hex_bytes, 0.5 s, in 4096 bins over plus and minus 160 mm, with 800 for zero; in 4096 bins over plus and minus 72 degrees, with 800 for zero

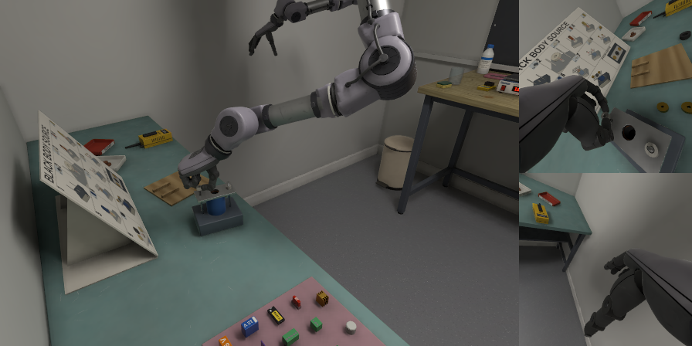R 12 270 1564, 0 100 0, -97 0 26, 96, tips 15 -12 123, 26 105 124, 5 106 125, -16 106 122, -40 102 103. L -166 448 677, -5 100 1, 99 5 -14, 3, tips 15 -33 108, 22 -57 110, 5 -45 63, -12 -42 57, -28 -40 51. Base. Camera 564, -1 51 86, 100 2 0

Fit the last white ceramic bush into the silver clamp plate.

8008008008008008000008008008008008008008008008008008008008008008008008108E0800800800FFF800800800800800800800800800800800800800800800800800800
